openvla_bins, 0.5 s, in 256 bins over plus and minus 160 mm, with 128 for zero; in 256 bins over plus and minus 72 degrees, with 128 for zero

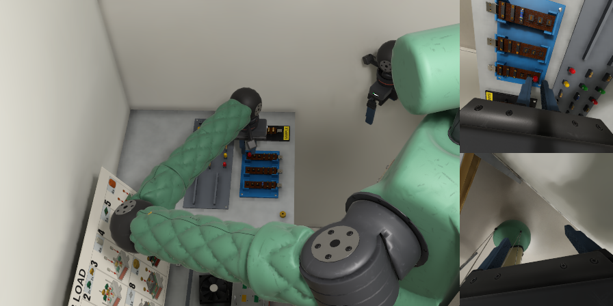R 444 -132 1780, 5 59 81, 68 -61 41, 110. L 55 -11 1816, 6 59 80, -99 -3 10, 19. Base. Camera 2359, -6 -59 -80

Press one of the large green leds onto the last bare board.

128 128 128 128 128 128 255 88 83 156 128 128 128 44 128 128 128
